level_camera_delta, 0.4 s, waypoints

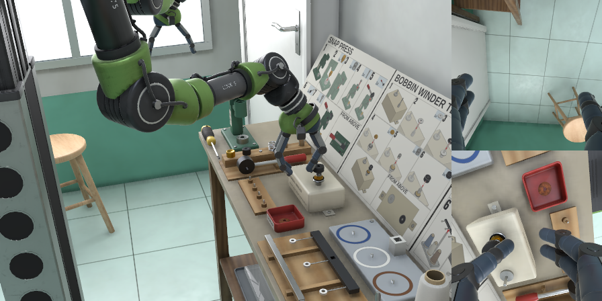R 131 579 1143, -1 100 0, -100 -1 -2, 31, tips 0 -25 146, 12 24 147, -12 24 146. L -212 465 1815, 0 100 0, -98 0 -20, 126, tips 0 75 145, 12 -74 147, -12 -74 147. Base. Camera 689, -3 42 91, 100 6 0

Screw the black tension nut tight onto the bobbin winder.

R532500523499495500499t500500500i500501500m500500500 L501501501 B500501500
